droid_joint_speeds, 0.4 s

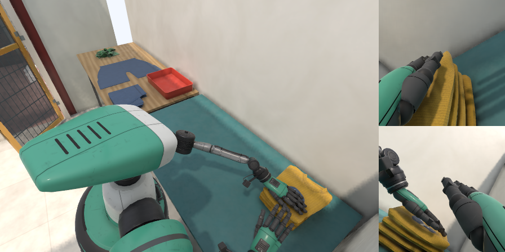R joints -23 43 0 126 38 4 2, 468 -205 915, 75 36 -56, 53 17 83, 30, tips 55 104 74, 27 144 97, 4 153 102, -18 144 98, -40 124 84. L joints 70 8 -75 54 101 -31 -46, 608 -141 843, 13 -36 -93, -37 85 -38, 26, tips 56 -104 75, 27 -140 101, 5 -149 107, -17 -141 102, -40 -123 85. Torso joints 247. Base. Camera 73 -381 1717, 30 69 -66, 91 -42 -2

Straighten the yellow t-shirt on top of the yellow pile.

[0.00, 0.00, 0.00, 0.00, 0.00, 0.00, 0.00, 0.69, 0.000, 0.000, 0.000, 0.000, 0.000, 0.000, 0.000, 0.000, 0.000, 0.000, 0.000, 0.000, 0.000, 0.000, 0.000, 0.13, 0.10, -0.12, 0.20, -0.18, 0.01, 0.41, 0.72, 0.000, 0.000, 0.000, 0.000, 0.003, 0.000, -0.002, -0.006, -0.006, -0.003, -0.006, -0.006, 0.001, -0.001, -0.001, 0.000, 0.000, 0.000, 0.000]
